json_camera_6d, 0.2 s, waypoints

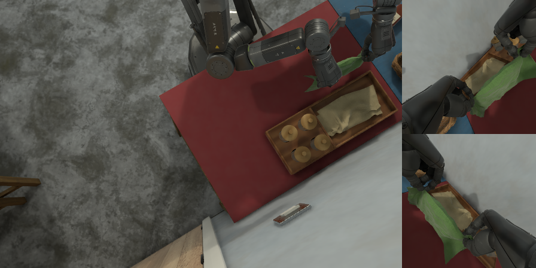R 415 -191 1164, -1 15 99, 68 73 -11, 0, tips 15 38 124, 24 48 125, 6 49 124, -10 43 56, -22 42 51. L 569 -280 1178, -1 16 99, -32 -94 15, 0, tips 19 -49 122, 23 -61 124, 5 -39 120, -10 -43 56, -22 -42 51. Base. Camera 2057, 0 -16 -99
{"right": {"position": [0.415, -0.191, 1.164], "rotation": [0.733, -0.671, 0.110, 0.680, 0.725, -0.109], "gripper": 0.000, "thumb": [0.015, 0.038, 0.124], "index": [0.024, 0.048, 0.125], "middle": [0.006, 0.049, 0.124], "ring": [-0.010, 0.043, 0.056], "little": [-0.022, 0.042, 0.051]}, "left": {"position": [0.569, -0.280, 1.178], "rotation": [-0.948, 0.312, -0.055, -0.317, -0.937, 0.149], "gripper": 0.000, "thumb": [0.019, -0.049, 0.122], "index": [0.023, -0.061, 0.124], "middle": [0.005, -0.039, 0.120], "ring": [-0.010, -0.043, 0.056], "little": [-0.022, -0.042, 0.051]}, "base": [0.000, 0.000, 0.000]}

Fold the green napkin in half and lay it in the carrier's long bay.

{"right": {"position": [0.431, -0.192, 1.162], "rotation": [0.733, -0.672, 0.106, 0.680, 0.724, -0.114], "gripper": 0.000, "thumb": [0.017, 0.055, 0.118], "index": [0.021, 0.038, 0.120], "middle": [0.005, 0.042, 0.121], "ring": [-0.010, 0.044, 0.056], "little": [-0.022, 0.042, 0.051]}, "left": {"position": [0.584, -0.282, 1.177], "rotation": [-0.947, 0.317, -0.052, -0.321, -0.934, 0.158], "gripper": 0.000, "thumb": [0.017, -0.058, 0.118], "index": [0.023, -0.055, 0.123], "middle": [0.005, -0.039, 0.120], "ring": [-0.010, -0.043, 0.056], "little": [-0.021, -0.042, 0.051]}, "base": [0.000, 0.000, 0.000]}
